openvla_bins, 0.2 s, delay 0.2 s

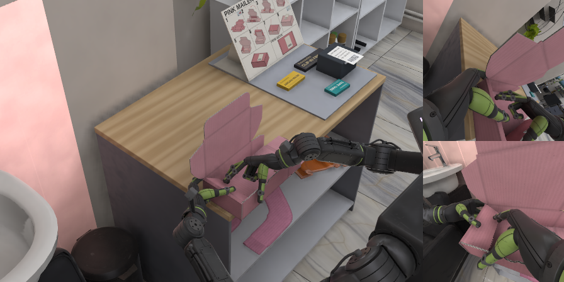R 92 140 1544, -46 88 7, -76 -44 48, 96, tips 17 -17 122, 24 106 124, 6 107 125, -10 40 66, -22 39 60. L 22 122 1545, 76 -32 56, 65 38 -66, 94, tips 21 7 124, 24 -98 126, 6 -106 125, -10 -41 66, -22 -39 60. Base. Camera 1175, -1 -75 -66

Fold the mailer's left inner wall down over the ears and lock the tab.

120 136 123 127 127 128 245 127 130 129 128 128 128 128 128 128 128 128 128 128 128 128 129 125 126 126 130 127 251 128 128 128 128 128 128 128 128 128 127 129 128 128 128 128 128 128 128
